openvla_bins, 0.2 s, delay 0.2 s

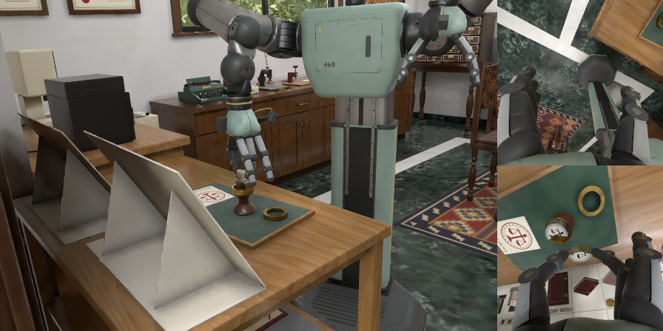R -14 10 985, 4 96 29, 52 23 -83, 35, tips 0 -27 145, 23 83 143, 0 25 147, -23 82 144. L 415 -193 914, 6 95 30, -89 -9 45, 126, tips 0 76 145, 23 -74 147, 0 -74 147, -23 -74 147. Base. Camera 447, -6 -95 -30

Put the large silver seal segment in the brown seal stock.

126 131 136 127 122 126 41 128 128 128 128 127 128 128 128 128 128 127 129 128 128 128 128 128 128 255 128 128 128 128 128 128 128 128 128 128 128 128 128 128 128
